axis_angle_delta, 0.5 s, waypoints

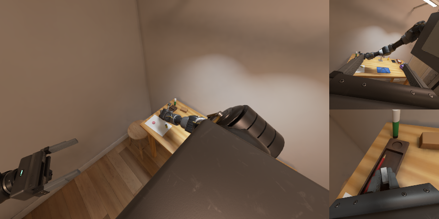R 576 -598 822, 41 -58 -71, -82 -58 0, 20. L 409 47 1267, -25 -97 -7, -97 24 5, 110. Camera 105 -58 1629, 47 -50 -73, -73 -69 0

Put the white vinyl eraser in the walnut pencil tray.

right position: -1.2 1.6 5.9
left position: 0.0 0.0 0.0
